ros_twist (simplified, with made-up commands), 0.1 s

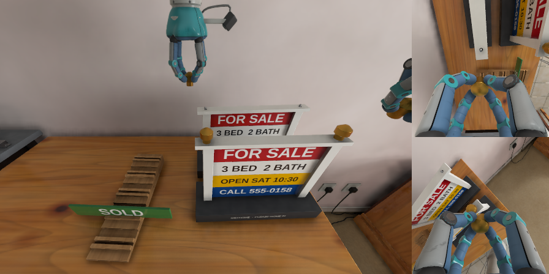R 464 -140 335, 43 13 -89, -79 -42 -45, 21, tips 0 -17 123, 17 0 123, 0 18 123, -17 0 123. L 480 239 328, -1 0 -100, -36 -93 0, 21, tips 0 16 123, 18 0 123, 0 -18 123, -17 0 123. Base. Head 26 37. Camera 156 38 428, 72 35 -61, 44 -90 0

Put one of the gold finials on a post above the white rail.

right_twist: {linear: {x: 0.007, y: 0.026, z: -0.007}, angular: {x: 0.00, y: 0.00, z: 0.00}}
right_gripper: {position: 0.006}
right_thumb: {thumb_x: 0.000, thumb_y: 0.000, thumb_z: 0.000}
right_index: {index_x: 0.000, index_y: 0.000, index_z: 0.000}
right_middle: {middle_x: 0.000, middle_y: 0.000, middle_z: 0.000}
right_ring: {ring_x: 0.000, ring_y: 0.000, ring_z: 0.000}
left_twist: {linear: {x: 0.022, y: -0.065, z: -0.005}, angular: {x: 0.00, y: -0.08, z: -0.11}}
left_gripper: {position: 0.006}
left_thumb: {thumb_x: 0.000, thumb_y: 0.000, thumb_z: 0.000}
left_index: {index_x: 0.000, index_y: 0.000, index_z: 0.000}
left_middle: {middle_x: 0.000, middle_y: 0.000, middle_z: 0.000}
left_ring: {ring_x: 0.000, ring_y: 0.000, ring_z: 0.000}
cmd_vel: {linear: {x: 0.004, y: -0.008}, angular: {z: 0.14}}
head: {pan: 0.00, tilt: 0.00}
